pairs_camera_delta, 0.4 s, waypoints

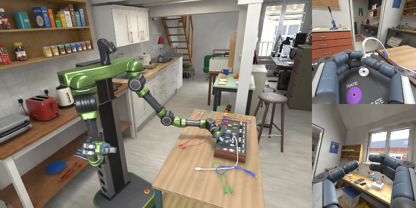R -219 176 709, 21 -15 -97, -98 -10 -20, 21, tips 0 -19 129, 12 18 131, -12 18 131. L 543 257 1307, 72 30 -63, -69 38 -61, 2, tips 0 8 125, 12 -10 130, -12 -11 130. Base. Camera 877, -5 -92 -39

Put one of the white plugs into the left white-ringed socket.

R: position x=+0 y=+0 z=+0 rotation rx=+0.0 ry=+0.0 rz=+0.1 grip=+1 thumb thumb_x=+0 thumb_y=-1 thumb_z=+0 index index_x=+0 index_y=+0 index_z=+0 middle middle_x=+0 middle_y=+0 middle_z=+0 | L: position x=-1 y=+0 z=+1 rotation rx=-0.4 ry=+0.4 rz=+0.3 grip=-2 thumb thumb_x=+0 thumb_y=-18 thumb_z=-14 index index_x=+0 index_y=+17 index_z=-11 middle middle_x=+0 middle_y=+18 middle_z=-11 | base forward=+0 left=+0 turn_left=+0.0
